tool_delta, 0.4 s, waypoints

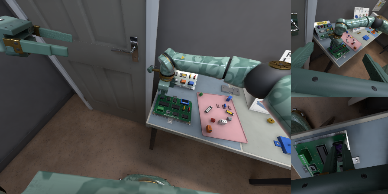R 96 465 384, 1 100 0, 31 0 95, 12. L -212 141 289, 88 37 30, 37 -16 -91, 110. Base. Camera 516, 0 79 61, 100 0 0

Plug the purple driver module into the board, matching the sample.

R500500514500500500488 L500498501500500500500 B500500500
